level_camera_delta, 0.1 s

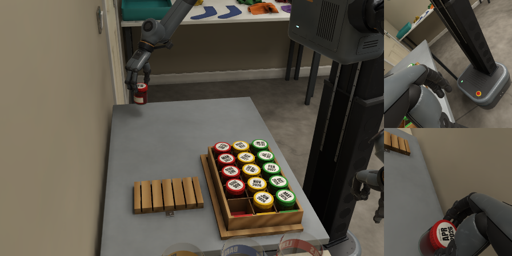R -201 652 1349, 0 100 -1, -61 -1 -79, 47, tips 16 14 124, 26 78 125, 6 77 125, -13 41 58. L 443 665 698, 0 100 0, 13 0 -99, 60, tips 16 -8 124, 27 -85 125, 6 -85 125, -13 -40 67. Camera 793, 0 53 85, 100 0 0

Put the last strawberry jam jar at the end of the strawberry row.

R524481457500500500485t502520497i499489499m500490498r500501499 L500500500500500500501t500500500i500500500m500500500r500500500
